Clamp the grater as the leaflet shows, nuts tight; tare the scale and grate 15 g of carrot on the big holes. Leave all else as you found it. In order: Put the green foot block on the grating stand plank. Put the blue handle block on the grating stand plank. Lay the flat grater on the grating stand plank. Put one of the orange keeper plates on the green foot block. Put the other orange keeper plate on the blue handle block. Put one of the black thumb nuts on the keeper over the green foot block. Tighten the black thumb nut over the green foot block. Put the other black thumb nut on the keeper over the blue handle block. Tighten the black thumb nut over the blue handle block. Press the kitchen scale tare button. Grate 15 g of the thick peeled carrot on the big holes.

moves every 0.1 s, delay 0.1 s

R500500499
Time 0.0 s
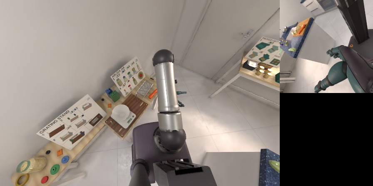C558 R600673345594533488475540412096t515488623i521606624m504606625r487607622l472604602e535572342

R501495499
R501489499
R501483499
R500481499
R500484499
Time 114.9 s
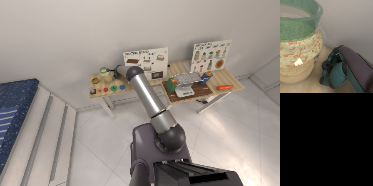C558 R438691424474596492471500596014t517526606i518566607m506543571r490540563l479539557e501594339

Ri501494498m500500497r500500497
Ri501493498m500500497r500500497l500500498
hold
Rm500500497r500501497l500500498
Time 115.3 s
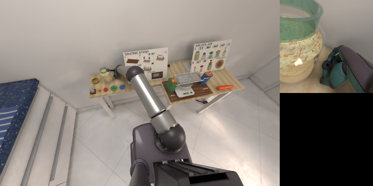C558 R438691424474596492471500596013t517527606i517566607m506544567r491540560l479540554e501594339

hold
hold
R501498499m500501498r499501499l500501499
R502498499
hold
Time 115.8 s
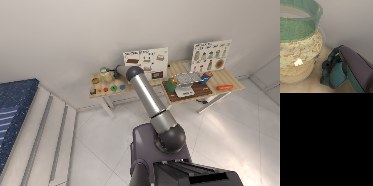C558 R438691424474596492471500596013t517527606i517566608m506544564r490541557l479540552e501594339

Rm500501499r500501499l500501499
hold
hold
R507492490
R513485480
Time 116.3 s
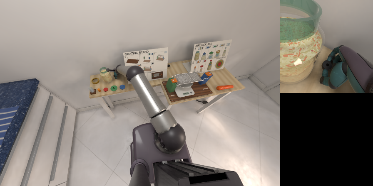C558 R439691424474596492471500596014t517527606i517566608m506545563r490542556l478542551e501593339

R519473468
R521465459
R518458453
R513454450
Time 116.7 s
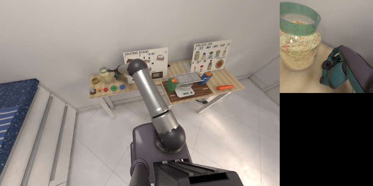C558 R444684415473596493471499596014t517527606i517566608m506545562r490542556l478542551e504581337

R506451449
R501449450
R496447452
R493448455
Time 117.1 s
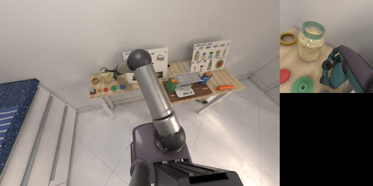C558 R445669400473596493471499596014t517527606i517566608m506545562r490542556l478542551e507562327

R491454461
R492463469
R495476480
R498486489
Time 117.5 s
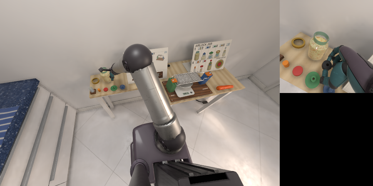C558 R443656389473596492471499596014t517527606i517566608m506545562r490542556l478542551e505549314

R500494495
hold
hold
hold
hold
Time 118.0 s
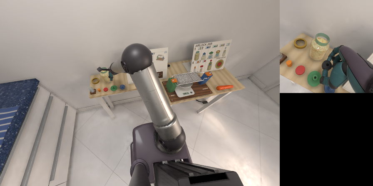C558 R442654387474596492471500596014t517527606i517566608m506545562r490542556l478542551e505547311

B501495500
B502486500
B504475500
B506465500
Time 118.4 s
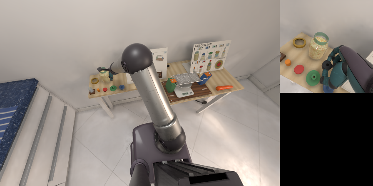C558 R443654387474596492471500596014t517527606i517566608m506545562r490542556l478542551e506546311

B508456500
B509449500
B509442500
B510437500
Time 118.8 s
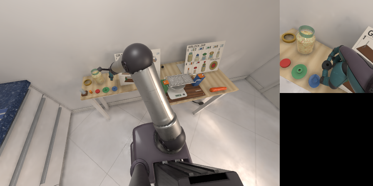C558 R443654387474596492471500596014t517527606i517566608m506545562r490542556l478542551e503547310

B511433501
B512431501
B512430500
B512431500
